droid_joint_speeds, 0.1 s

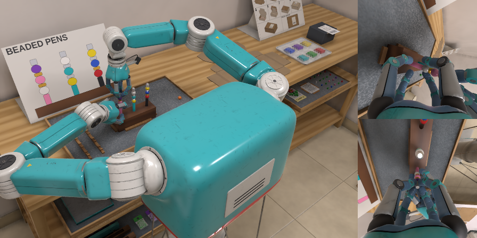R joints 110 21 -79 71 107 -91 -64, 468 34 177, 0 -1 -100, -73 69 -1, 8, tips 0 -11 124, 11 0 123, 0 10 123, -10 0 123. L joints 62 56 -62 123 -125 37 72, 465 44 104, 40 -75 -53, 81 2 59, 29, tips 0 22 123, 21 0 123, 0 -21 123, -24 0 123. Torso joints 338. Base. Camera -418 564 930, 56 -52 -65, -65 -76 6

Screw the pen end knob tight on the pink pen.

[-0.01, -0.03, 0.00, 0.01, -0.01, 0.02, 0.03, 1.00, 0.000, 0.000, 0.000, 0.000, 0.000, 0.000, 0.000, 0.000, 0.000, 0.000, 0.000, 0.000, -0.02, 0.32, 0.09, 0.24, 0.20, -0.04, -0.05, 0.77, 0.000, 0.000, 0.000, 0.000, 0.000, 0.000, 0.000, 0.000, 0.000, 0.000, 0.000, 0.000, 0.000, 0.000, 0.000, 0.00]
